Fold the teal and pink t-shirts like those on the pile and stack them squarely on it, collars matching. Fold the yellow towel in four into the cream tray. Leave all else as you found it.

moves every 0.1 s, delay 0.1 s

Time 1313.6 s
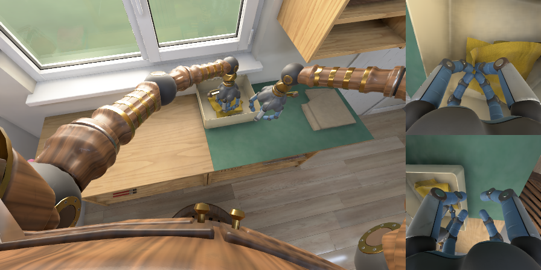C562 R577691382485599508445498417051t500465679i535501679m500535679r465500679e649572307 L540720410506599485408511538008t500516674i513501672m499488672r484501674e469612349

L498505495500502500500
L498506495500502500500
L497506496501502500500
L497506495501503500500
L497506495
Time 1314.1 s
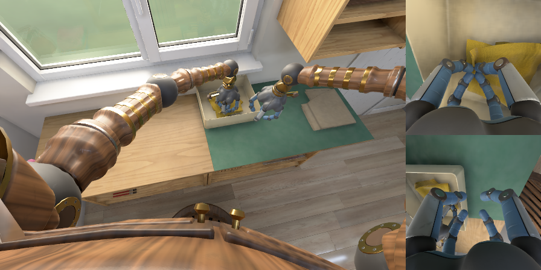C562 R577691382485599508445498417051t500465679i535500679m500535679r465500679e649572307 L540723409505599485409511541008t500516674i513501672m499488672r484501674e469613348

L498503496500501500500
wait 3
Lt500487492i480499488m501518488r522499486
Lt500497498i494499497m501504497r508499495
Lt500510503i511499504m501487504r492499503
Lt500514504i517499506m501482506r486499505
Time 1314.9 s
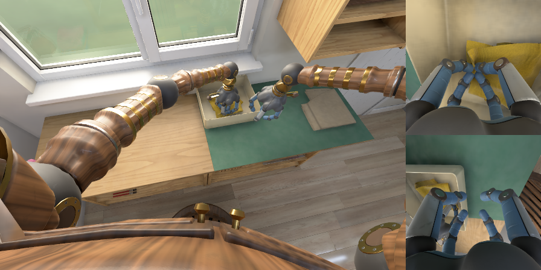C562 R577691382485599508445498417051t500465679i535500679m500535679r465500679e649572307 L540725408505599485410511543010t500517675i514501673m499488673r484501674e470614348

Lt500515504i518500506m501481506r484499505
Lt500508502i510500503m500490503r490500503
Lt500504502i503500501m500497501r494500502
hold
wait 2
L498498499
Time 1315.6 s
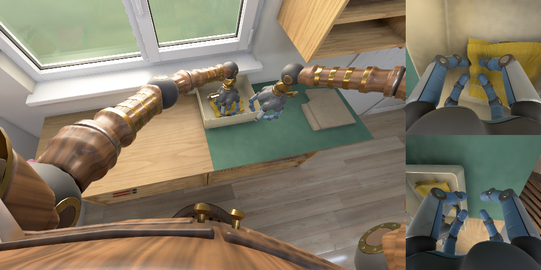C562 R577691382485599508445498417051t500465679i535501679m500535679r465500679e649572307 L540725408505599485410511543043t500531679i531500679m500469679r469500679e470614348

Le508496499
L498497498
L498496498
L498496498t500501500
L498495498r498499500
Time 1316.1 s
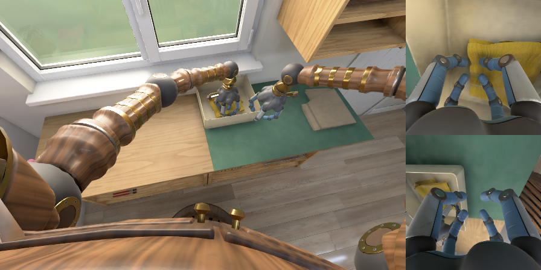C562 R577691382485599508445498417051t500465679i535501679m500535679r465500679e649572307 L540724408505599485410511543043t500532680i531500679m500469679r468500679e469613348

L498494499r499499500
L499492499t500499500r501500500
L499493498
Lr502501500
Lr501500499
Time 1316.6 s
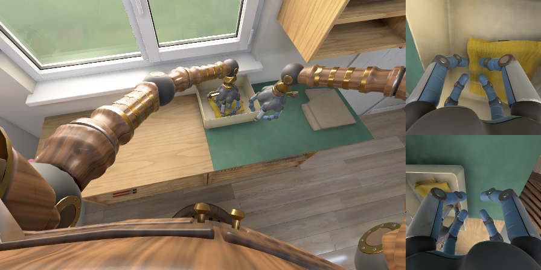C562 R577691382485599508445498417051t500465679i535501679m500535679r465500679e649572307 L540721409505599485410511543043t500531679i531500679m500469679r469500679e467612349

hold
hold
R497499504t500502499i497499499m500497499r502500499 L497494498501501499500
R495499509499499499500t500507497i488499495m500489496r510500496 L496489498502502499500
R492499514499498498500t500502500i497500499m500497499r502500500 L493485499503502499500
R491500518499498498500t500506498i490500496m500491496r509500497 L492483499503503499500
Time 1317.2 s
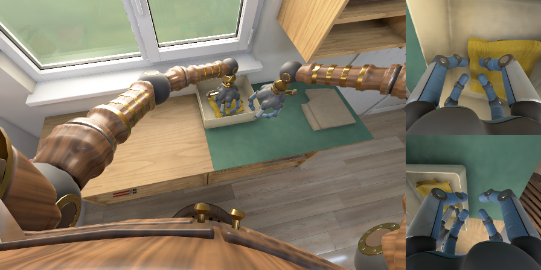C562 R575691386486599507446498416040t500469677i528500676m500529677r471500677e645573311 L538718409506599488411510545043t500531679i531500679m500469679r469500679e460612351

R491501521499497497500t500498501i505500502m500504502r496500502 L492484499503503498500
R490501523499497497500t500498501r496500502e475505522 L492486499504504498500e483494504
R490501525499498498500e474506521 L491490498503503499500
R490502525499498498500e473510520 L489493496502502499500
R490505526498498498500e469513521 L488496495502502498500
